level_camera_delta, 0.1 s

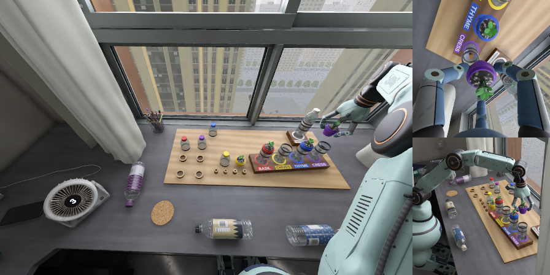R 577 441 451, 0 99 11, -8 -11 99, 51, tips 0 -33 146, 29 17 147, -29 17 146. Base. Camera 691, 0 74 67, 100 0 0

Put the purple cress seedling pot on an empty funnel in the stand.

R523530489500500500486t500506499i493496498m507496498
